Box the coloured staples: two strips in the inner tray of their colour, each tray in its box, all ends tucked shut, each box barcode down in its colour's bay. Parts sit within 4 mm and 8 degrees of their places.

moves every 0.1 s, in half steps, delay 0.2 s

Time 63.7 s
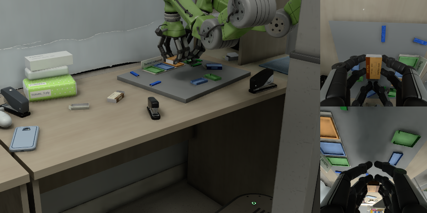C523 R527625685470590469578504438003t518490646i518509647m482509647r482491646e609586663 L512622668505600505426500567032t518524646i518476646m482476646r482523646e546581600

R491496493527470508500
R491494495526470510500
R494494499517472516500
R496496501507474517500
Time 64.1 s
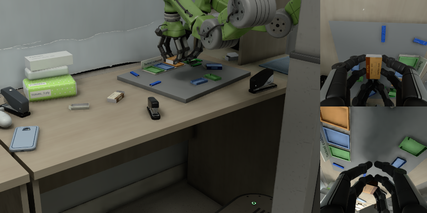C523 R525625684470593478588518457003t518490646i518509647m482509647r482491646e609586662 L512622668505600505426500567032t518524646i518476646m482476646r482523646e546581600

R498500500502484512500
hold
hold
hold
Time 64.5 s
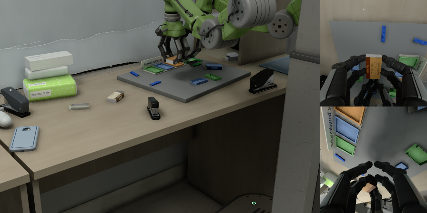C523 R523624684465591478592529472003t518490646i518509647m482509647r482491646e611587661 L512622668505600505426500567032t518524646i518476646m482476646r482523646e546581600

hold
hold
hold
hold
